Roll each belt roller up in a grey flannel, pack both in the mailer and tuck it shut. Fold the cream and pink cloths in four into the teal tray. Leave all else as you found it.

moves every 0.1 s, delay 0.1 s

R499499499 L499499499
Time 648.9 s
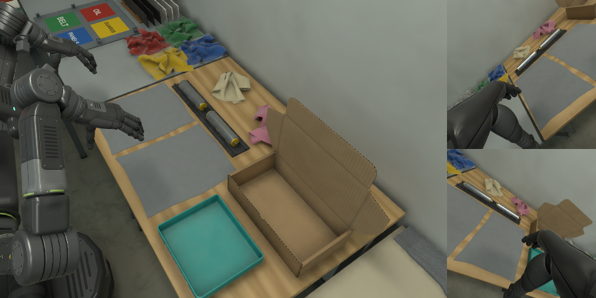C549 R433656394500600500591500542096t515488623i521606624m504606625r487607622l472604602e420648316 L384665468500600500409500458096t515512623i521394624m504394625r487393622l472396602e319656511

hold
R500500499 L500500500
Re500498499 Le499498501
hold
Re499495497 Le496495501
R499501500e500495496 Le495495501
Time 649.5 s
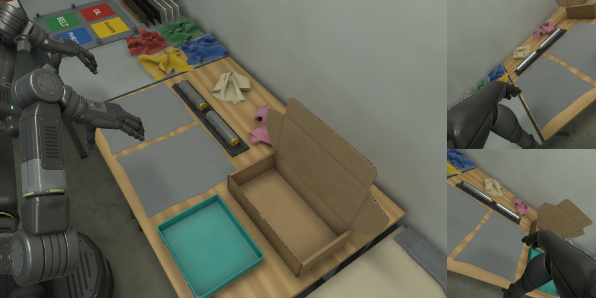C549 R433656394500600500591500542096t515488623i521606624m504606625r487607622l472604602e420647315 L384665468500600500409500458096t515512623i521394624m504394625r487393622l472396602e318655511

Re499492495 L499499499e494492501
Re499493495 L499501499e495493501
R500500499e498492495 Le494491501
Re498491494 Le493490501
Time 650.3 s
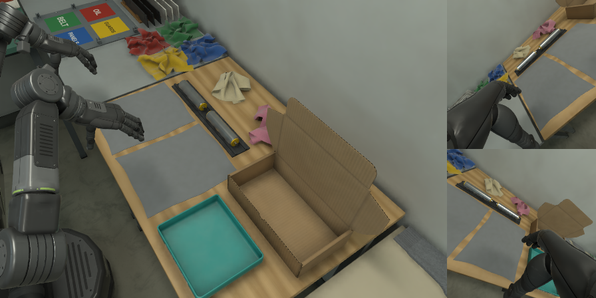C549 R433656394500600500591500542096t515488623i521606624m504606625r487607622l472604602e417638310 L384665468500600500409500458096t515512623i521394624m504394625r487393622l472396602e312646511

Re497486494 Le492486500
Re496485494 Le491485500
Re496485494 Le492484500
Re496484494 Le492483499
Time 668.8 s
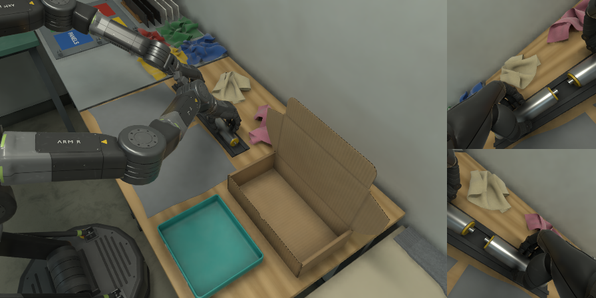C549 R499704450500600500584500554030t516525624i521569625m504570625r488569622l472566610e457635363 L472704492500600500416500446030t516476624i521431625m504431625r488431621l472434609e379622489

Lt501474492
Rt501528490i499483495m500491497 Lt501475492i500515496
L498497499
R499494499 L498494499
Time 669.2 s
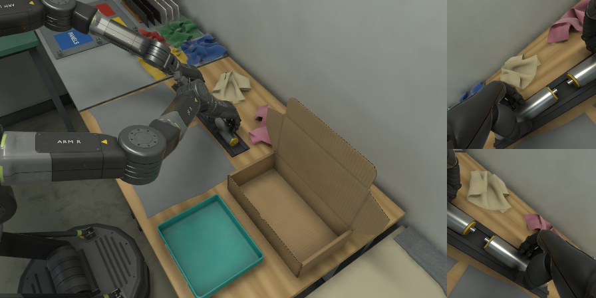C549 R499704451500600500584500554030t516525624i521569625m504569625r488569622l472565610e457635363 L472704492500600500416500446030t516476624i520431626m504431626r488431621l472434609e379622489

R498490498 L498490499t501476493i500514496m501507497
R498486498500500499500 L497486498
R498484498 L497484498499499500500
R497485498 L497484498
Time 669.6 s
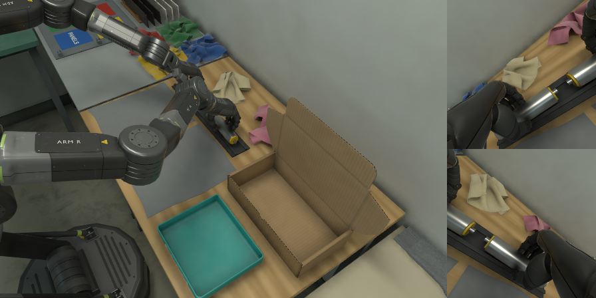C549 R498699450501600500584500555030t516525624i521569625m504569625r488569622l472565610e458633361 L471700492500600500416500445030t516476624i521431625m504431625r488431621l472434609e378620491

R497487497e504491498 L496487497t500474492i500515496
R494490494t501527491i500484495 L491491495
R490492489 L486492494
R483494484 L480493491e488492511
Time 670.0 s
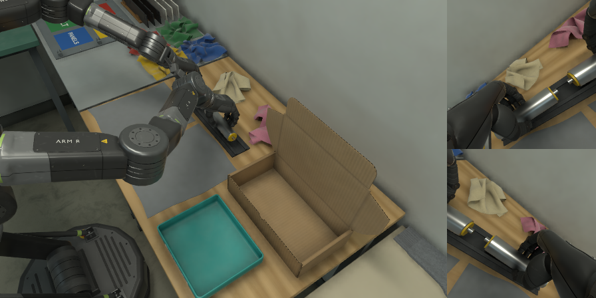C549 R496696448501600500584500554030t516525624i521569625m504569625r488569622l472565610e460631358 L468696490500600500416500445030t516476624i521431625m504431625r488431621l472434609e375617493

R478494479 L473494487e485489513
R474494475 L468495484
R473495472 L466495483
R473497473 L465497483
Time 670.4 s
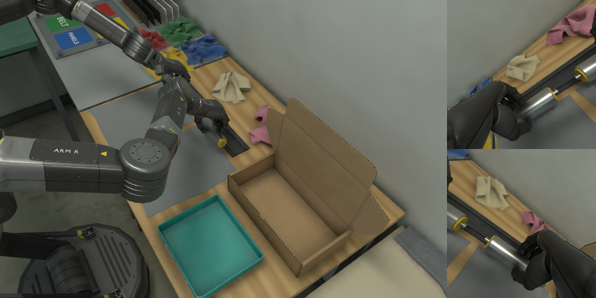C549 R487694438501600500584499554030t516525624i521569625m504569625r488569622l472565610e462631346 L456694484500600500416500445030t516476624i521431625m504431625r488431621l472434609e368614499

R473498474 L466497484
R472499474 L467499484e484496510
R472501473e500501477 L466501483e485498508
R471504472e498501477 L464504483e486502509
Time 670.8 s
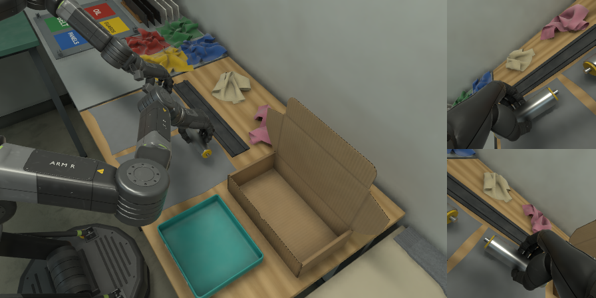C549 R475695427501600500584499554030t516525624i521569625m504569625r488569622l472565610e462632335 L442694478500600500416500445030t516476624i521431625m504431625r488431621l472434609e360613504

R471505472t500528491r500495498e497502477 L463505482e484505507
R472507474e496505479 L465507482e486507506
R473508476e496505482 L467508484e488507505
R478507481e497505486 L474507487e491507503
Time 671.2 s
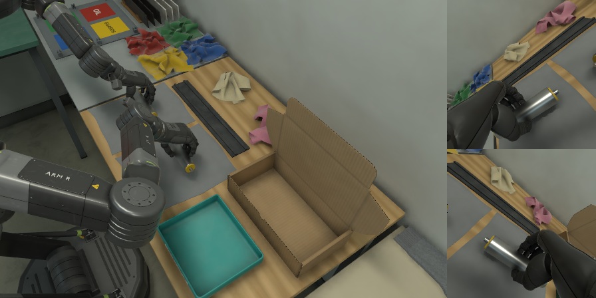C549 R464698416501600500584499554030t516524624i521569625m504569625r488569621l472565610e460634326 L428698471500600500416500445030t516476624i521431625m504431625r488431621l472434609e354616507

R484506486e497504490 L481506490e494506502
R490506491e498504494 L488506494e497505500
R493506494e498503497 L492506496e499504500
R495505497 L495506497e501504499
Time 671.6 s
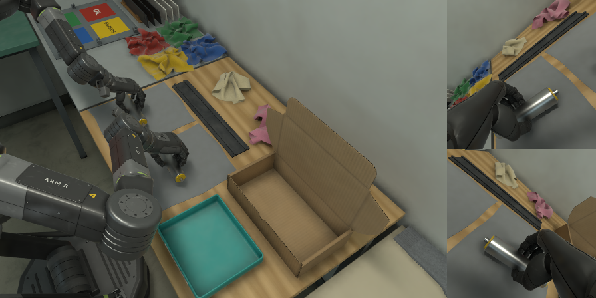C549 R459701412501600500584500554030t516524624i521569625m504569625r488569621l472565610e459636323 L422701468500600500416500445030t516476624i521431625m504431625r488431621l472434609e353618507

R496504498 L496505497
R496504498 L497503498
R497502499 L498501499
L498500499
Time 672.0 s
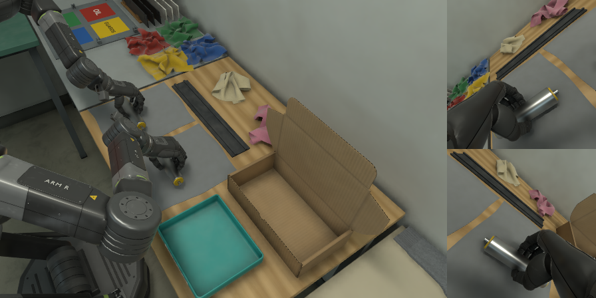C549 R458703411500600500584500554030t516524624i521569625m504569625r488569621l472565610e459637323 L421703467500600499416500445030t516476624i521431625m504431625r488431621l472434609e353620507

hold
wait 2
R499498499
Rt499528491i499484496m501492498r501496499
R499499499 L500499500
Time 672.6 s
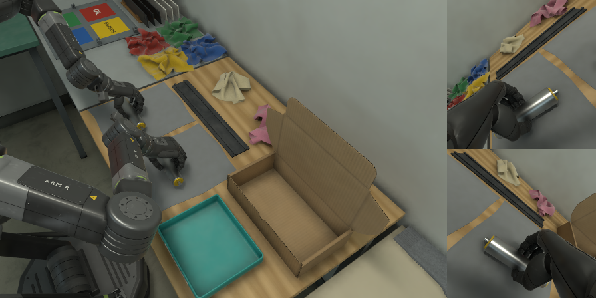C549 R458703411500600500584500554030t515524624i521569625m504569625r488569621l472565610e459637323 L421703467500600499416500445030t516476624i521431625m504431625r488431621l472434609e353620507

hold
Ri499485496r500496499 Lm500508498
Rt500527492
Rt500526492
Ri500486496m500493498
hold
R499499500t500525492 L499500500
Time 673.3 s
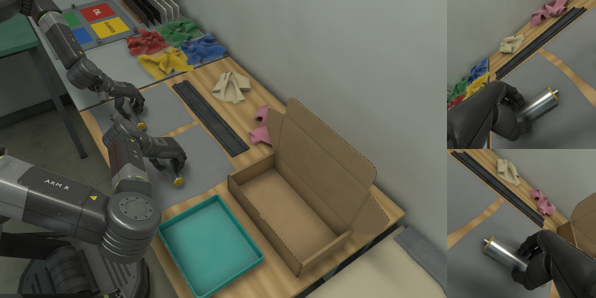C549 R458704411500600500584500554030t515524624i521569625m504569625r488569621l472565610e459637323 L421704467500600499416500445030t516476624i521431625m504431625r488431621l472434609e353620507

R499501500 L499501500
R499501500 L499501500
R499501500 L499501499
R499501500 L499501499
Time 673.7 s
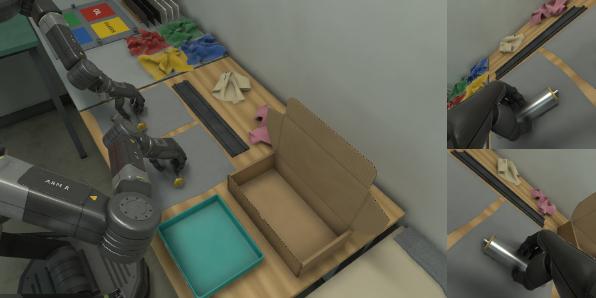C549 R458705411500600500584500554030t515524624i521569625m504569625r488569621l472565610e458637323 L421705467500600499416500445030t516476624i521431625m504431625r488431621l472434609e353621507

hold
L499499500
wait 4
R499499499 L499499499
R499500499
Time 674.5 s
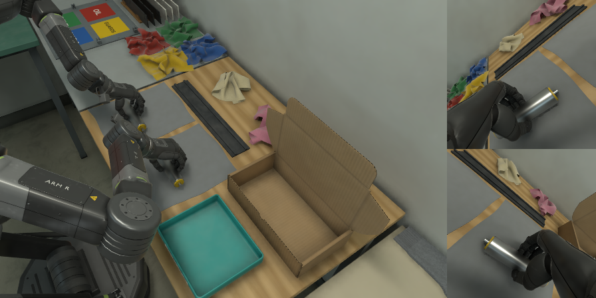C549 R458705411500600500584500554030t515524624i521569625m504569625r488569621l472565610e458638323 L421705467500600499416500445030t516476624i521431625m504431625r488431621l472434609e353621507

L499500499
R499500500
R499498500 L499498500
hold
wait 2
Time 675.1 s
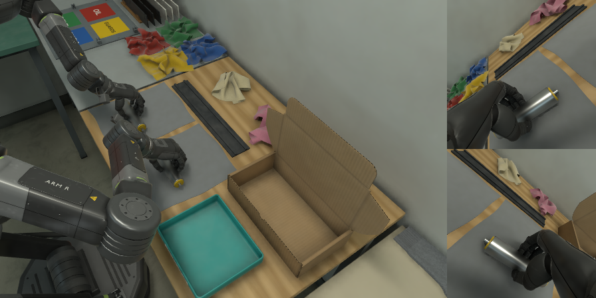C549 R458705411500600500584500554030t515524624i521569625m504569625r488569621l472565610e458638323 L421705467500600499416500445030t515476624i521431625m504431625r488431621l472434609e353621507

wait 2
R500499499 L500499499t501475492i498515495r501504499
Rt500524493i500487496 Lt501477493i498515496m501507498
Rt500521494i500488497 Lt501479494i499513496r501503499
R499499500t500518495i500490497m501494498r500497499 L499499500t500482495i500511497m500505498
Rt499514497i499492498m501496498 Lt500486497i500509498m500504499r500502500
R499500500t499509498i500495499m500497499r500498499 L499500500t500491498i500506499m500503499r500501500
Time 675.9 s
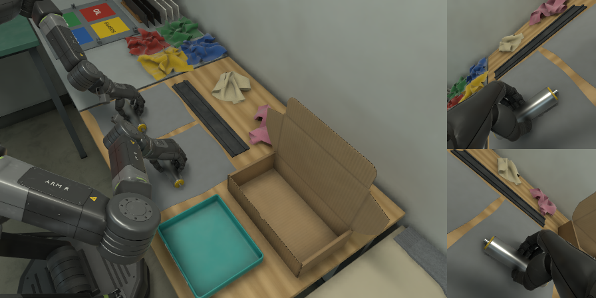C549 R458705411500600500584500554030t515523624i521569625m504569625r488569621l472565610e458638323 L421705467500600499416500445030t515477624i520431625m504431625r488431621l472434609e353621507

Rt500504500i500498500m500499500r500499500 Lt500496500i500502500m500501500
Rt500499500i500501500m499501500r500501500l500501500 Lt500501500i500499500m500499500r500499500l500499500
Rt500499500i500502500m500502500r500502500l500502500 Li500498500m500498500r500498500l500498500
Rt500498500i500503500m500503500r500503500l500503500 Lt500501500i500498500m501497500r500497500l500497500
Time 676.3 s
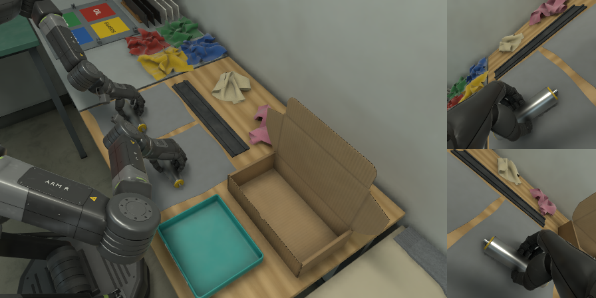C549 R458705411500600500584500554034t515521625i521570625m504570625r488570621l472566610e458638323 L421706467500600499416500445033t516479625i520430626m504430625r488431621l472434609e353621506

Rl500503500 Li500498500r500498500
Rt500498500i500503500m500503500r500503500l500503500 Lt500502500i500497500m500497500r500498500l500497500
Rt500498500i500503500m500503500r500503500l500508500 Lt500503500m499497500r500497500l500491500
Rl500508500 Lt500502500i501498500
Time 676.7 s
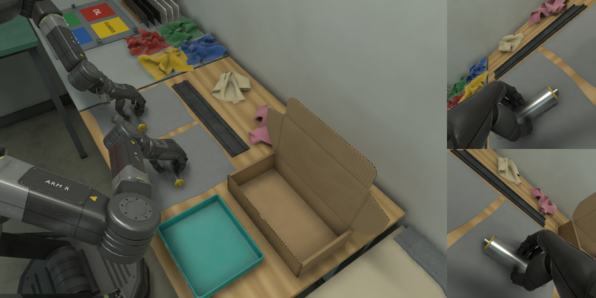C549 R458706411500600500584500554039t515520625i521573625m504573625r487573621l472570610e458638323 L421706467500600499416500445038t516480625i520427626m505427625r488428621l472430609e353621506

Rm500501500 Lr499497500
Rt500498500i500502500m500502500r500502500l500504500 Lt500501500i501498500m500498500r499497500l500497500
Ri500503500m500502500r500503500l500504500 Lt500502500i500497500m500497500r499496500l500497500
Rm500502500
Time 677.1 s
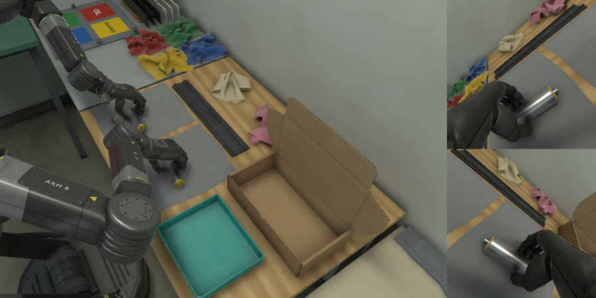C549 R458706411500600500584500554043t514518625i521576625m504576625r487576621l472578610e458638323 L421706467500600499416500445042t516482625i521425626m504425626r487424621l472422609e353621506

Ri500501500
hold
hold
R499494499 L499494499
